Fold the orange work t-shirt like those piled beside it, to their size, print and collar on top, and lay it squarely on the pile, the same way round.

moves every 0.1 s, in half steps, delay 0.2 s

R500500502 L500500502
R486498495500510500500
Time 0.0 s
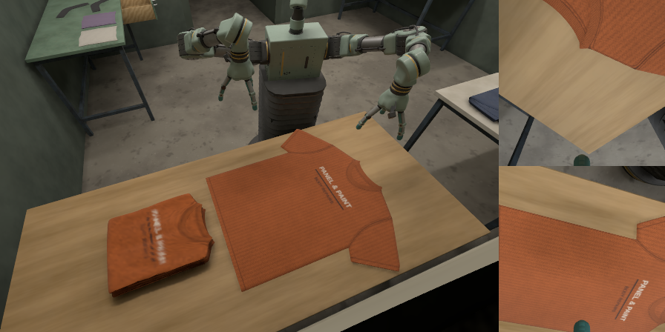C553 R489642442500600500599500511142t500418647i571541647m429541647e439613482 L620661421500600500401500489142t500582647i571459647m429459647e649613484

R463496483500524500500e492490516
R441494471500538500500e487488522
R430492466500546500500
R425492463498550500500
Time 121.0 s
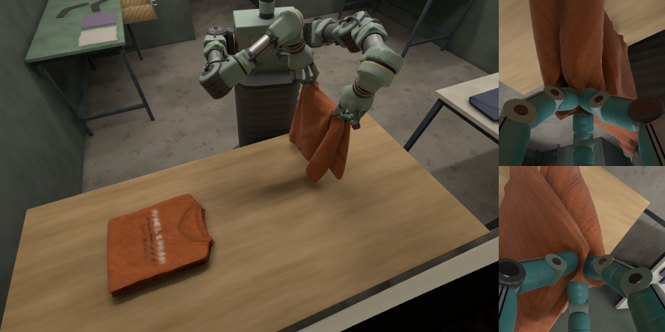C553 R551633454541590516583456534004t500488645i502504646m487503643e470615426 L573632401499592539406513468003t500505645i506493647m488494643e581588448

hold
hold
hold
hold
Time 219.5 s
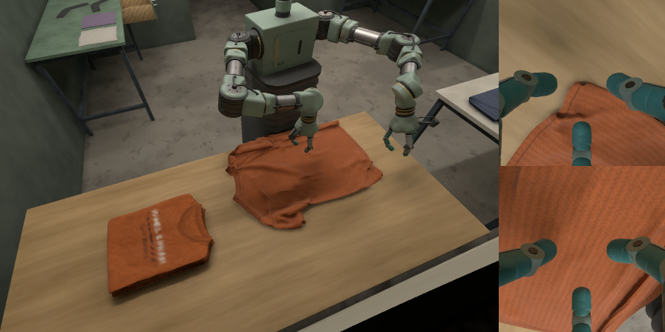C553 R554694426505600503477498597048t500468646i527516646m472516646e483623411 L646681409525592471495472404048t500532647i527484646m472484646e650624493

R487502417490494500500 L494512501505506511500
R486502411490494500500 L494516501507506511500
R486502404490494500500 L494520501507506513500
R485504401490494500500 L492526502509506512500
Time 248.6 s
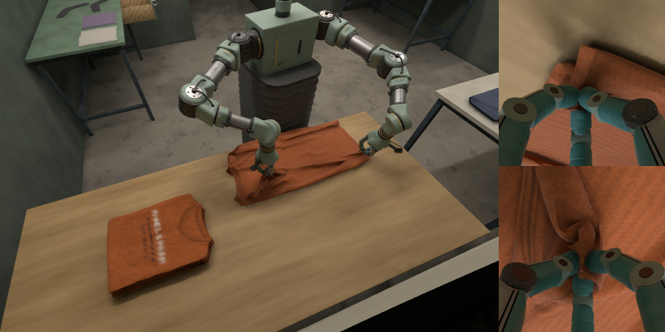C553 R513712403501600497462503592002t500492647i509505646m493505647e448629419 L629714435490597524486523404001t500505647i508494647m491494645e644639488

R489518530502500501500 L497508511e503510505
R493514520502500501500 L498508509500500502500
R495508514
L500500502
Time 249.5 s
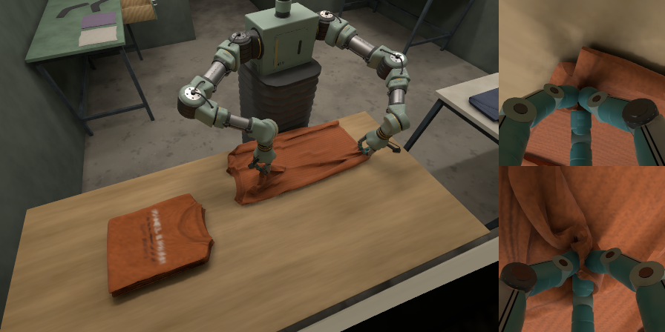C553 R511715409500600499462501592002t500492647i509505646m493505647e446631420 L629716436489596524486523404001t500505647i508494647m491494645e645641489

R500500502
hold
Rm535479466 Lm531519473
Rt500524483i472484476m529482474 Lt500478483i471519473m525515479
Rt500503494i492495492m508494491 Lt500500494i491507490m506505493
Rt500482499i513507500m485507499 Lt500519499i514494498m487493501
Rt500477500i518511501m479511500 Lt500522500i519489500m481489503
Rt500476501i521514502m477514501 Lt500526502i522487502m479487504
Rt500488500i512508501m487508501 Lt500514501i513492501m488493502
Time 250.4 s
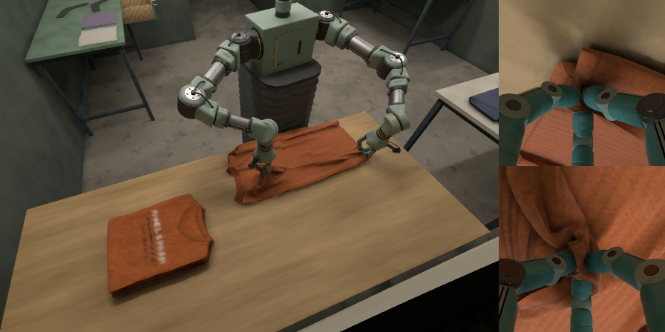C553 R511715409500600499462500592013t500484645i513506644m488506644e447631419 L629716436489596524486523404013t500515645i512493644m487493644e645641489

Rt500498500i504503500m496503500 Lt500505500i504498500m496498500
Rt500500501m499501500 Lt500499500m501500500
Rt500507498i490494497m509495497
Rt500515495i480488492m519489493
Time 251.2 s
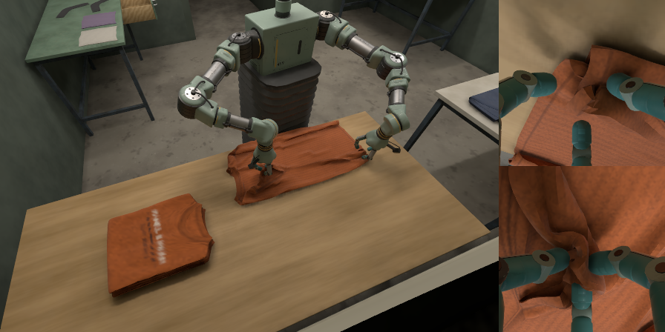C553 R511715409500600499462500592011t500482641i510505639m489506639e447631419 L629716436489596524486523404048t500532646i528484646m473484647e645641489

R500496502i508505502m492504502 L499496502
R500490502 L499490502
R499482502 L499482504
R499476502 L500476506
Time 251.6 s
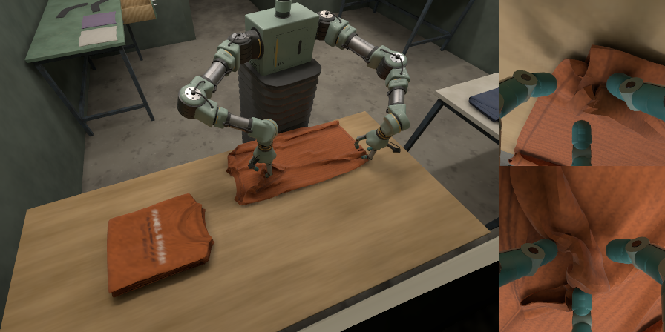C553 R511715409500600500462500592047t500468647i527516647m472516647e447631419 L629716436489596524486523404048t500532646i528484646m473484647e645641489

R497468505 L498468509496500499500
R498460509 L497460513493500498500
R497452511e490470502 L498452517491500496500
R497446513 L496444524488500495500
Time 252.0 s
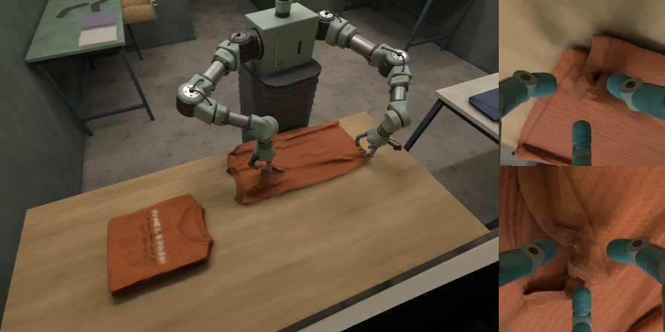C553 R511711409500600499462501592048t500468647i527516647m472516647e446629420 L628712437490597524486522403048t500532646i528484646m473484647e646639490

R495442514 L497442528488500495500
R494442516 L496442532488500495500
R494450516 L496450532491500496500
R495460514 L497460530491500498500
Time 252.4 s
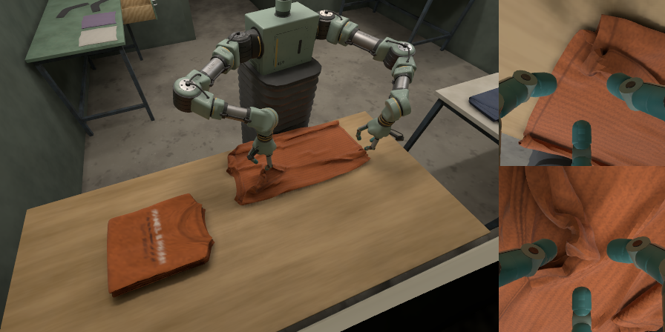C553 R510702410500600499462501592048t500468647i527516647m472516647e444625421 L628703440493598517486516402048t500532646i528484646m473484647e651634495

R497474511 L497474521
L499486513
hold
hold
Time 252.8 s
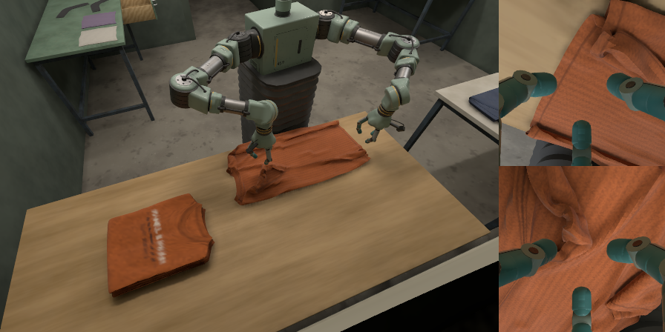C553 R510696412500600499462501592048t500468647i527516647m472516647e442621422 L628697444494599513486512402048t500532646i528484646m473484647e656630501

hold
R501500512502500501500 L492500518501494498500
R502500526504500501500 L484502533501488498500
R506502540507500502500 L475502549503482497500
R506502550509500504500 L470504561503478497500
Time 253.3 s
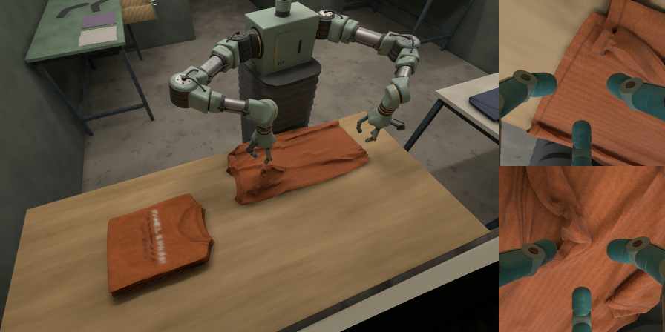C553 R510696413500600500462500592048t500468647i527516647m472516647e442621422 L627696445494599513487512402048t500532646i528484646m473484647e657629502

R508504558509500504500 L464504571505476497500
R510506564511500503500 L461506576505474497500
R510508572511500503500 L458508581505472497500
R511508576512500505500 L457510585505470497500
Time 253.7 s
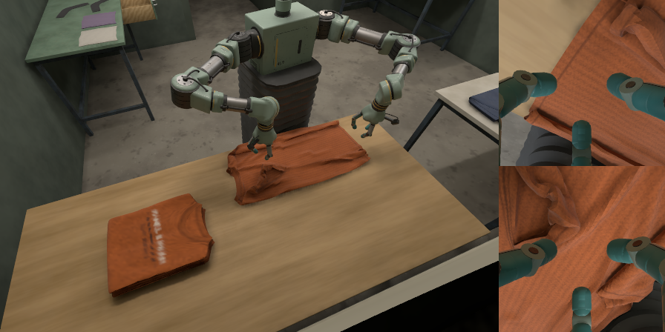C553 R511696419498600504462496592048t500468647i527516647m472516647e443621421 L623697453494599514498514401048t500532646i528484646m473484647e659631506

R511512578510500506500 L456512587503470497500
R512514580509500504500e530510486 L456516587503472497500
R510522580509500504500 L457522583501474496500
R509528578509500504500 L458530581503474495500
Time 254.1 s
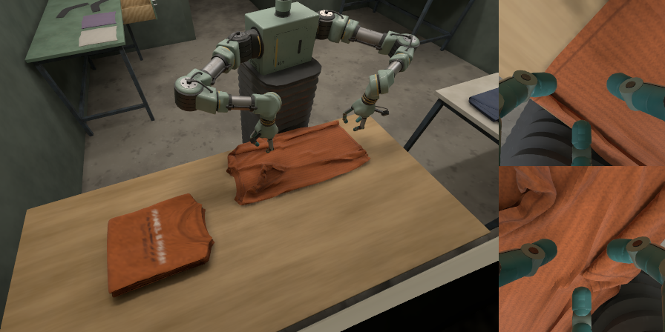C553 R512697431496599510462489592048t500468647i527516647m472516647e447623419 L617698466494599516513516402048t500532646i528484646m473484647e662634512

R508534574509500504500 L461536574503476495500
R509536570 L464540569503478497500
R508536564506500500500 L468540562501480498500
R508532556506500500500 L472534552500484498500
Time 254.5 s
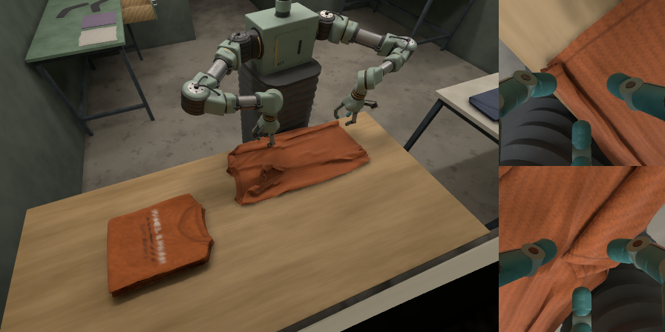C553 R514701443494599514462484591048t500468647i527516647m472516647e452626417 L610702478494599516528517405048t500532646i528484646m473484647e664639517

R505522538 L480524536500490500500
hold
R500506508
hold
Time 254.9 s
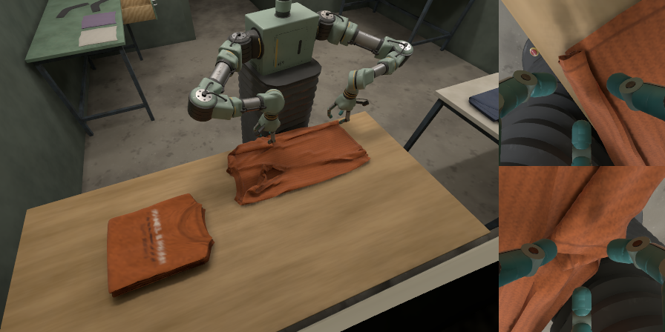C553 R515706452493598517462481591048t500468647i527516647m472516647e457631416 L606707487494599516537517408048t500532646i528484646m473484647e664645520

R499502502 L499502502
hold
hold
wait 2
R498502500
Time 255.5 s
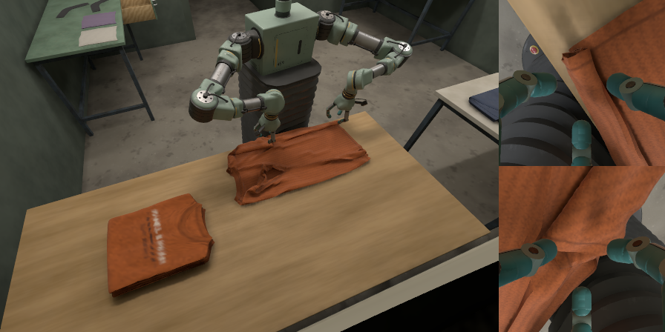C553 R515706452493598518462481591048t500468647i527516647m472516647e457632416 L605708487494599516537517409048t500532646i528484646m473484647e664645520

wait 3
R496510501498500500500 L499510502
R494520501 L498518500
R492530500 L498528500500498498500
R489538499496502499500 L498534499
R487542497 L498538499
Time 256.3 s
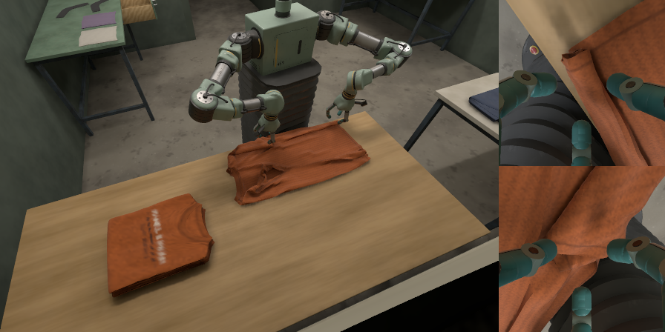C553 R515708452493598517462481591048t500468647i527516647m472516647e457633416 L605709487494599516537517409048t500532646i528484646m473484647e664646520

R485542500496500499500 L498540499498500499500
R487540499496500499500 L498536499
R489534499 L498532499
R492524500 L498522500
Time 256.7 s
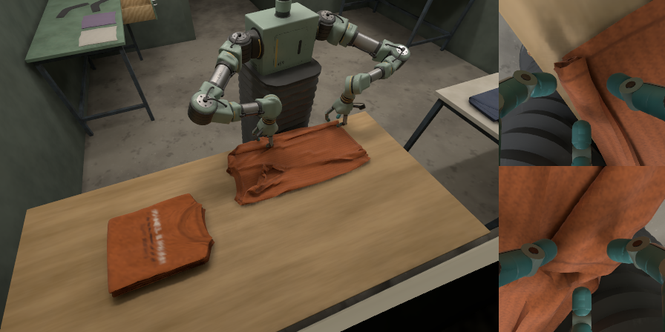C553 R513714452493598516463483591048t500468647i527516647m472516647e455636416 L605715487494599516538517409048t500532646i528484646m473484647e663649520

hold
hold
hold
hold
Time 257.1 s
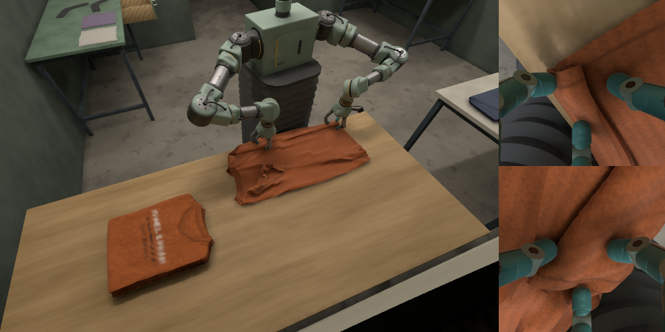C553 R512718451493599515463484591048t500468647i527516647m472516647e454639417 L605718487495599515538516409048t500532646i528484646m473484647e662651520

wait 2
Rt500505500i496497500m504498500 Lt500496500i496502500m504503500
hold
Rt500505500m504498500 Lt500496500m504503500
Rt500505500i496498500m504498500 Lt500496500i496502500m505503500
Rt500505500i496498500m504498500 Lt500496500i496502500m505502500
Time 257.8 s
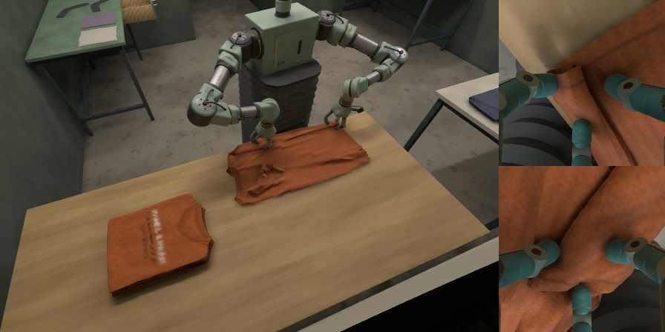C553 R512718451493599514463484591042t500472647i525514647m474515647e454639417 L605719487495599515538516409042t500529646i525485646m475486647e662652520

Rt500505500i496498500m504498500 Lt500496500m505502500
Rt500505500i496498500m504497500 Lt500496500i496502500m505503500
Rt500505500i496498500m504497500 Lt500496500i496502500m505503499
Rt500505500i496498500m504497500 Lt500496500i496502500m505503499
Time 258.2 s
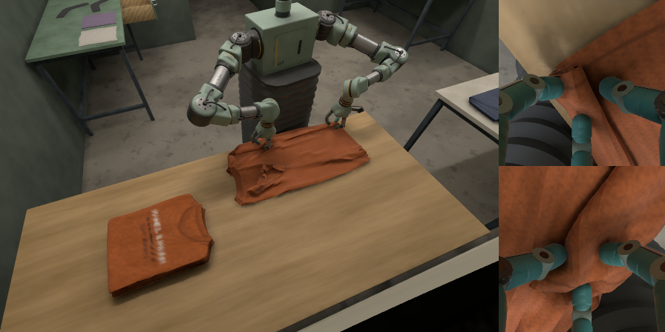C553 R512718451493599514463484591032t500478647i521512647m479513647e454639417 L605719487495599515538516409032t500524646i521488646m480488647e662652520

Rt500505500i496497500m504498500 Lt500496500i496502500m505503500
Rt500505500i495497500m505498500 Lt500496500i496502500
Rt500505500i495497500m505498500 Lt500496500i496503500m504502500
Rt500505500i495497500m505497500 Lt500496500i496503500m505503500
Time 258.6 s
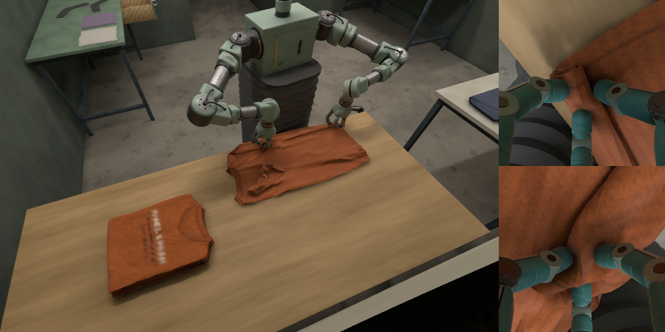C553 R512718451493599514463484591021t500484647i517510647m483509647e454639417 L605719487495599515538516409022t500520646i517490646m485491646e662652520

Rt500505500i495497500m505497500 Lt500496500i496503500m505503500
Rt500505500i495497500m505497500 Lt500496500i496502500m505503500
Rt500505500i494497500m505497500 Lt500496500i496502500m505503499
Rt500506499i494497499m505496499 Lt500496500i495503500m505503499
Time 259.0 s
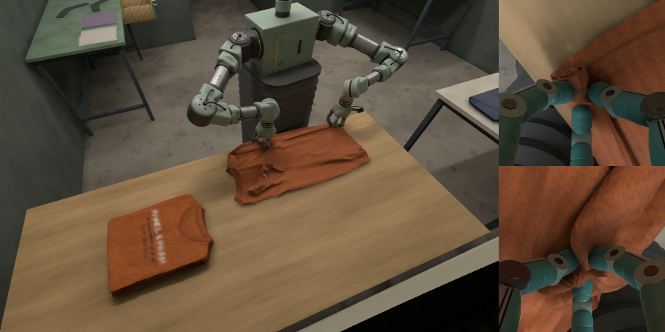C553 R512718451493599514463484591010t500489647i512507647m488507647e454639417 L605719487495599515538516409012t500515646i513493647m490494647e662652520

Rt500507499i493496499m506496499 Lt500495500i495503500m505503499
Rt500503498i492495498m507495498 Lt500495500i494503499m505503499
Rt500505498i494496497m505496498 Lt500494500i493504499m506504499
Rt500517491i480488487m519488488 Lt500498498i497502498m507505498
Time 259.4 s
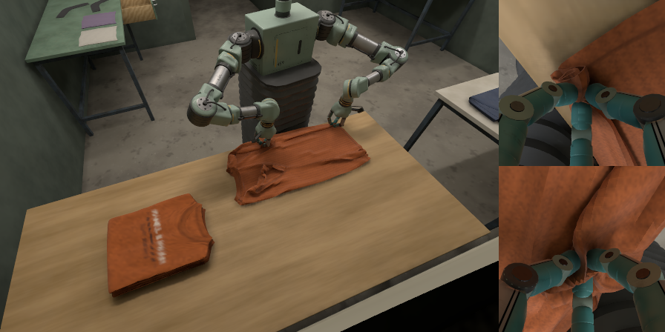C553 R512718451493599514463484591005t500491648i510506649m490507649e454639417 L605719487495599515538516409006t500512647i510494648m493495648e662652520

Rt500528483i468482474m531482475 Lt500486493i483511489m517510489
Rt500534476i461478462m537478463 Lt500474484i469518476m530518475
Ri462478463m537478464 Lt500466477i461522463m538522461
Li461522464m537522463
hold
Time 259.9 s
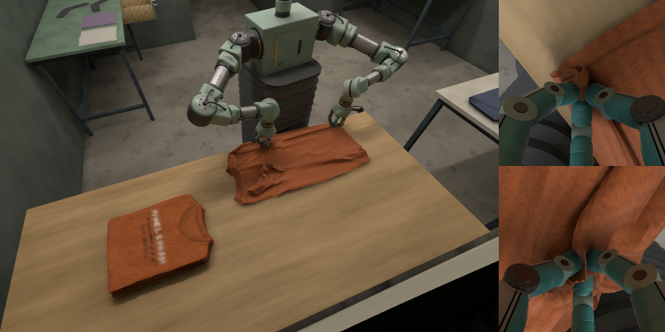C553 R512718451493599514463484591002t500492648i508505649m492506648e454639417 L605719487495599515538516409002t500510648i509495648m494496648e662652520

Lt500469478
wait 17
L498502500
hold
hold
hold
R498488499 L500500500
R495476495502500500500 L500496500
R491462490e482466502 L502492500498500500500
R488452484504500501500 L502490500
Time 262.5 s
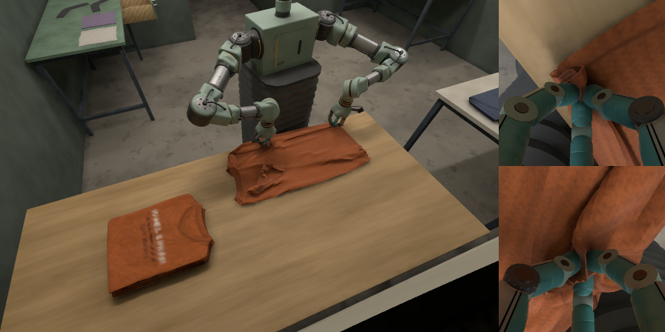C553 R512717451493599515463484591002t500493648i508505648m492506648e454638417 L604718486495599515538516409002t500509647i509495648m494497648e662652520

R487446481 L501488498
R486444477504500501500 L501488498
R484444471 L503488495
R483446467 L503488495500500502500
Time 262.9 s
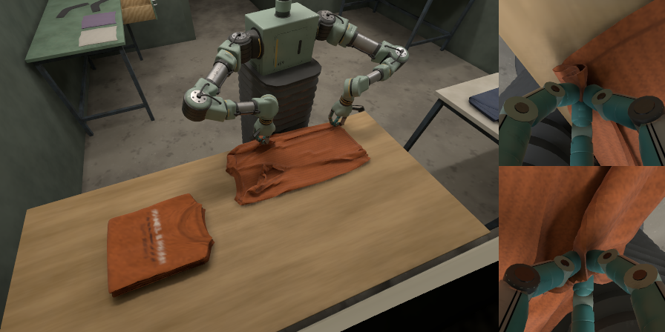C553 R510710449493598516463482591002t500493648i508505648m492506648e451633418 L605717486494599514538515409001t500509647i509495648m494497648e663651520

R484448461 L504490493
R485450456 L506492492
R486454452498498499500 L506492490
R487458450496500499500 L506494490
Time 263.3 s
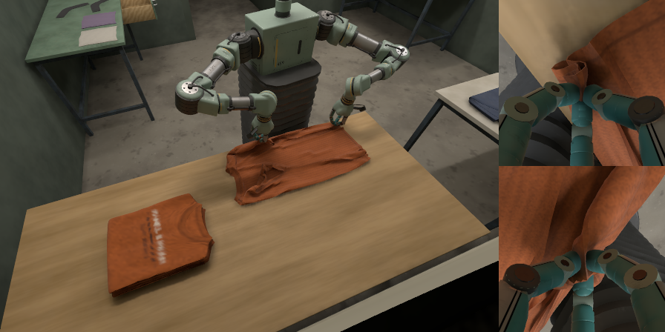C553 R507701443493598517463481591002t500493648i508505648m492506648e445627420 L605715485494599514538516409001t500509647i509495648m494497648e663649520

R489462447495500497500 L506494490502500500500
R489468449494500500500 L506496490
R492474451493500498500 L506498492
R492480459 L504500493
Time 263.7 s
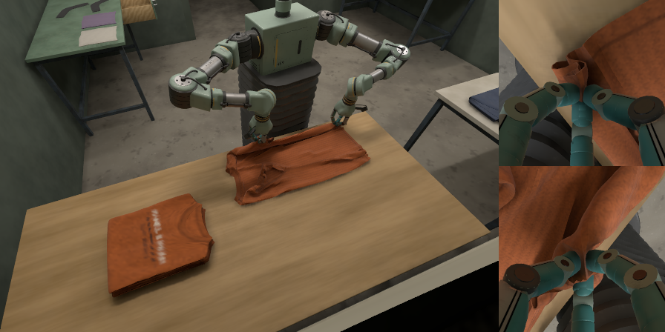C553 R506694435494599516463483591002t500493648i508505648m492506648e441622422 L606714483494599515538516409001t500509647i509495648m494497648e663648520

R495486472496500499500 L503500497
R496492484 L502500500500500502500
hold
hold
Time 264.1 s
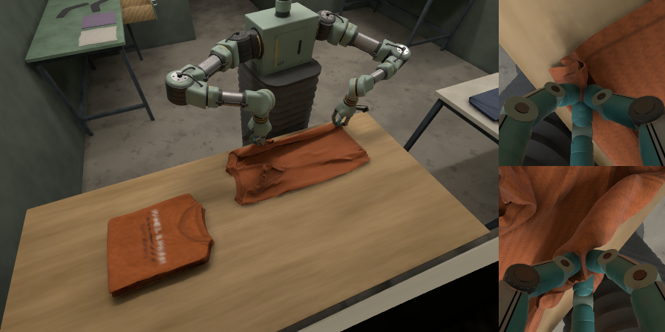C553 R505691429495599513462486592002t500493648i508505648m492506648e439620424 L607713482494599515538517409001t500509647i509495648m494497648e663648519

hold
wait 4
R502508491 L501500498
R505518478498500499500 L504500491502502500500
R508528467496500499500 L506500484504502499500
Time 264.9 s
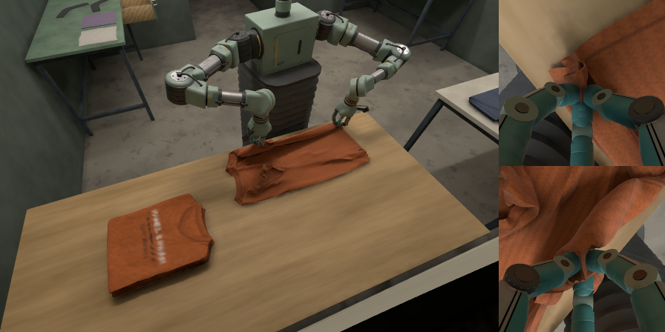C553 R505691428495599513462486592002t500493648i508505648m492506648e439619424 L607713482493599516538517409001t500509647i509495648m494497648e663648519

R511538460 L510500481
R512546456494500500500e522512488 L510500481504500499500
R514552455e523516486 L510502481
R513556460495500497500e524522488 L508504484502500501500
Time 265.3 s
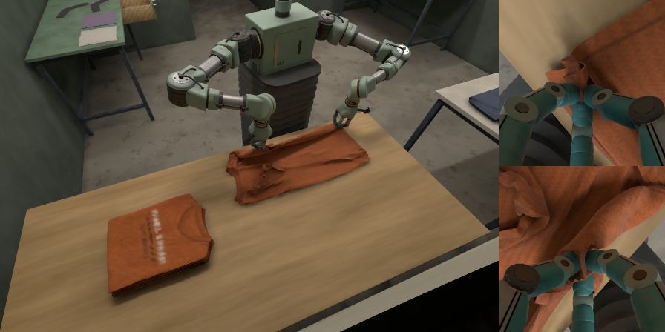C553 R506694423495599511462488592002t500493648i508505648m492506648e440621423 L608713480493598517537518409001t500509647i509495648m494497648e662647517

R512556464495500497500e520524489 L507504486502500501500
R507556471 L505506488
R507550478 L504506493
R505534486 L503504495
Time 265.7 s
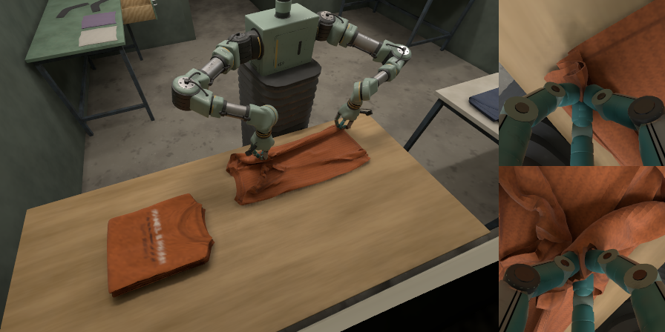C553 R508703417496599509462490592002t500493648i508505648m492506648e444624421 L609713477493598519537520409001t500509647i509495648m494497648e662647516

R502520493
hold
hold
hold
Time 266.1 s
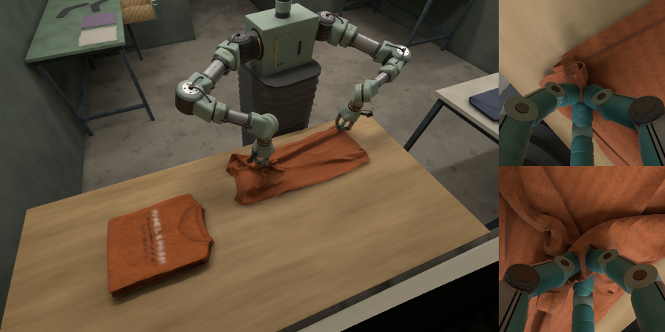C553 R509709414497600509462491592002t500493648i508505648m492506648e446627420 L610714475492598519537521409001t500509647i509495648m494497648e662647515

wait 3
R495488514 L498498507
R490476525500500502500 L497496511
R485464539502500501500 L494494518
R482460550505500503500 L493492520
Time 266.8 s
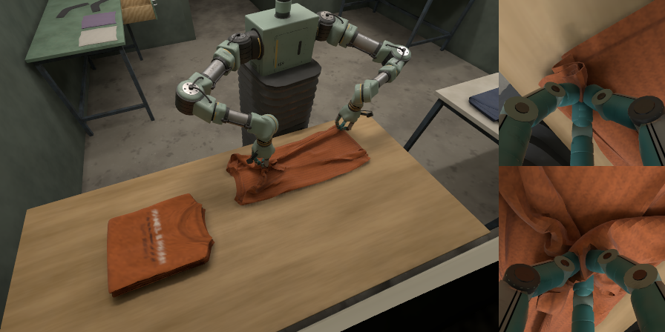C553 R509709414497600508462491592002t500493648i508505648m492506648e445627420 L610714475492598519537521409001t500509647i509495648m494497648e662647515

R480460559507500502500 L492492525498500499500
R477460566507500504500 L490494525
R475466572509498504500 L488496528498500499500
R472470577512500505500 L489498530498500499500
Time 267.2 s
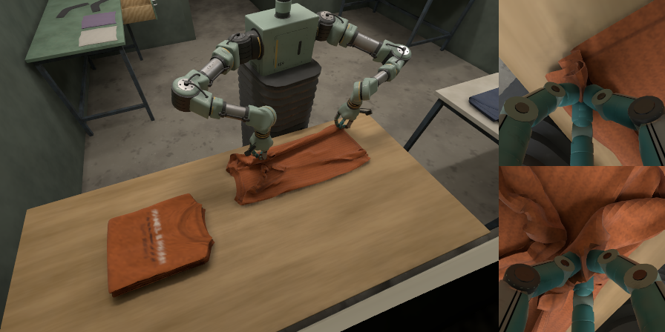C553 R506703420496599510462489592002t500493648i508505648m492506648e442624422 L609713478493598519537520409001t500509647i509495648m494497648e662647516

R471476582512500505500 L489500532
R471482582514500507500 L489502532498500499500
R470492580514500505500e482496511 L489502530
R473504575514500505500e485506508 L488504528500500500500
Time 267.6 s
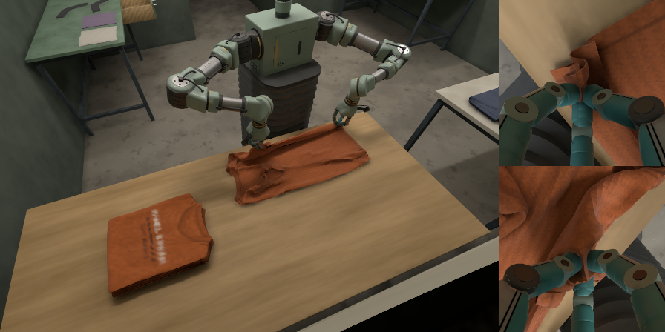C553 R502698432494599515462483591002t500493648i508505648m492506648e438623424 L607712482493598517537519409001t500509647i509495648m494497648e663647518

R474518570512500505500e491510504 L490506525
R477530564512500505500 L489510523502500501500
R481536554 L493512520505500503500
R483536546507500502500 L494512518
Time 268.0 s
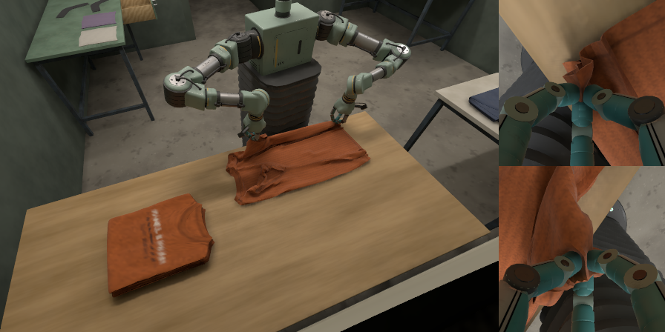C553 R498697444491597522463476590002t500493648i508505648m492506648e436624425 L606712486494598517537518409001t500509647i509495648m494497648e663648520

R489528532
hold
hold
hold
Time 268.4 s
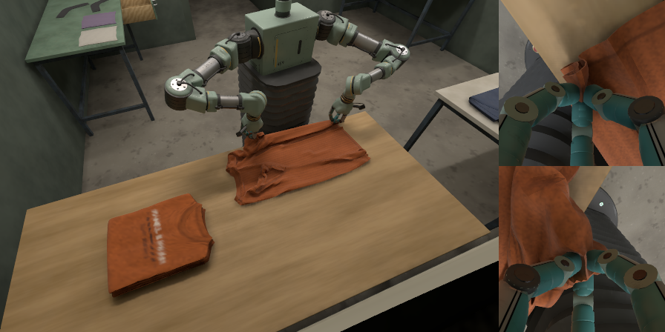C553 R495703451489596526463472589002t500493648i508505648m492506648e435627426 L604714489492598519537520409001t500509647i509495648m494497648e663649521

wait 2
R499500502
hold
R500500500
R502498491 L501498498
R505496478498500499500 L502496491
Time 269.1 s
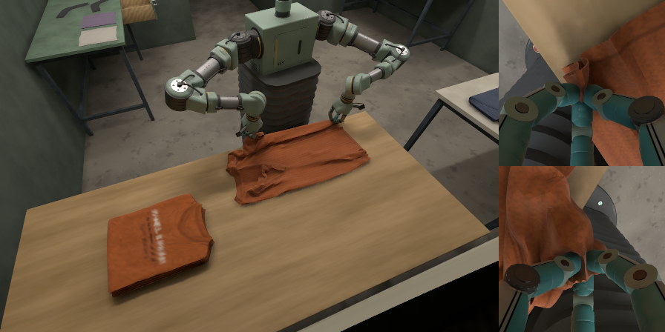C553 R495703452489596526463472589002t500493648i508505648m492506648e435628426 L604714489492598519537521410001t500509647i509495648m494497648e663649521

R510496467496500499500 L506494484
R512496458493500498500 L507494480498500499500
R516498451491500498500 L509496477
R517498446491500496500 L510498475
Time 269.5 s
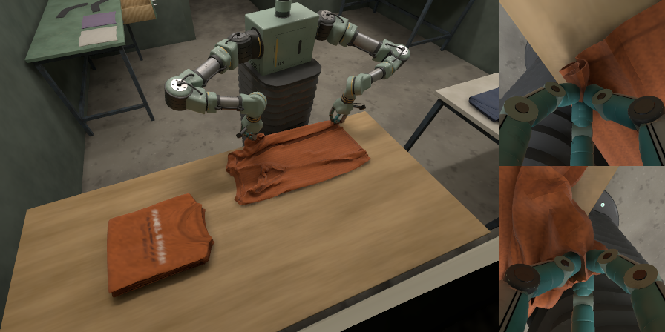C553 R496703449490596525463473589002t500493648i508505648m492506648e435627426 L605713488492598519537521409001t500509647i509495648m494497648e663649521

R519506444491500496500 L512500472500500500500
R518514442491500496500 L512500472
R518522442491500496500 L512502472502500501500
R517528444491500496500 L512502474
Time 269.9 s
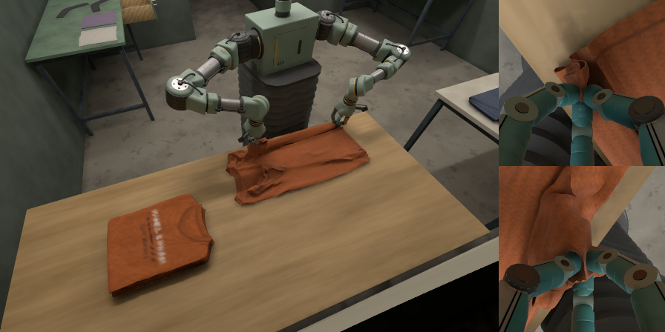C553 R499703440491597521463477590002t500493648i508505648m492506648e436626425 L607713483493598518537520409001t500509647i509495648m494497648e663648519

R515530451491500496500 L510504475502500501500
R512534458491500498500 L511506477502500501500
R510534465493500498500 L508508482
R507532469493500498500 L507508486502500501500
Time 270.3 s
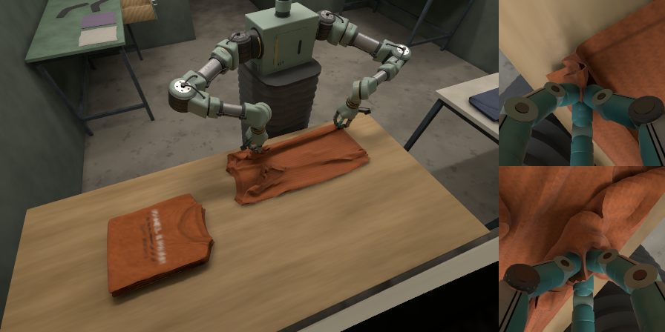C553 R502707431493598517463482591002t500493648i508505648m492506648e439627423 L608713479492598520537521410001t500509647i509495648m494497648e662647517

R505522480 L504506491
L503504495
hold
hold
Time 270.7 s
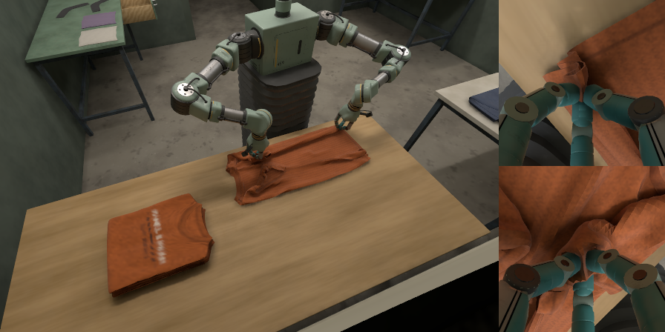C553 R503712426494599514462485591002t500493648i508505648m492506648e440629423 L609714476491597521537523410001t500509647i509495648m494497648e661647515

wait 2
R501504496 L500504500
R502508491 L501506498502500500500
R504512484 L503508495
R504512483e513496493 L505508495504502501500
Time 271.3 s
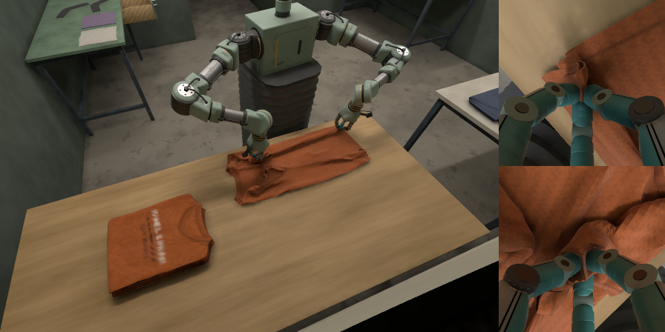C553 R503712426495599513462486592002t500493648i508505648m492506648e441630422 L609714476491597521537523410001t500509647i509495648m494497648e661647515

R506512482e515496492 L505508495
R504512483e511496493 L503506495504502501500
Re507500496 L501504498
R500506494
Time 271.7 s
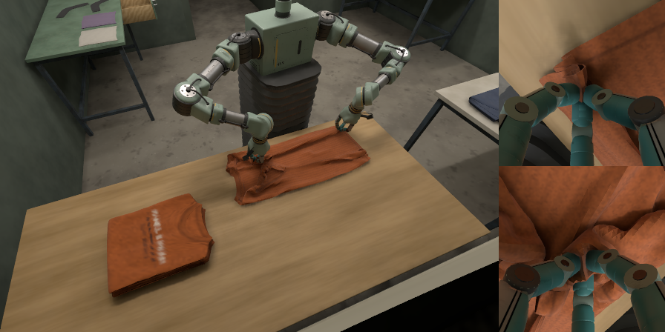C553 R504714423495599513462486592002t500493648i508505648m492506648e442630422 L610716475491597523537525410001t500509647i509495648m494497648e661648514

hold
hold
hold
hold
